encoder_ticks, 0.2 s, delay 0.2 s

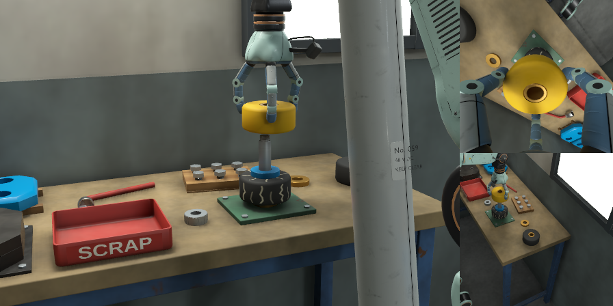R joints -10 10 84 -1 74 -91, 472 79 203, 1 1 -100, -19 98 1, 96, tips 0 -58 147, 48 26 147, -49 27 147. Torso joints 174. Base. Camera -443 477 377, 91 -32 -25, -33 -94 -2
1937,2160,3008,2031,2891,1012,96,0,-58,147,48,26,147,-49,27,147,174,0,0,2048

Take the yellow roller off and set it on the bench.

2026,2028,3209,2043,2663,925,81,0,-36,145,14,10,139,-14,10,139,174,0,0,2048
